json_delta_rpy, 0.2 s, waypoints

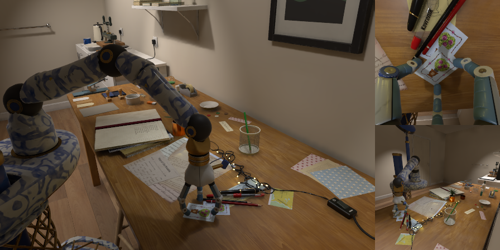R 37 -588 772, -8 -2 -100, -96 -28 8, 72, tips 0 -44 147, 38 22 147, -38 22 147. Camera -615 -768 1349, 87 28 -42, 29 -96 -4

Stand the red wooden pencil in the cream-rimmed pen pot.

{"arm": {"position": {"x": 6.0, "y": 0.5, "z": -0.4}, "rotation": {"roll": 0.1, "pitch": 0.0, "yaw": 0.0}, "grip": 0.50, "thumb": {"thumb_x": 0.0, "thumb_y": 0.3, "thumb_z": -0.3}, "index": {"index_x": 0.0, "index_y": 0.0, "index_z": 0.1}}}
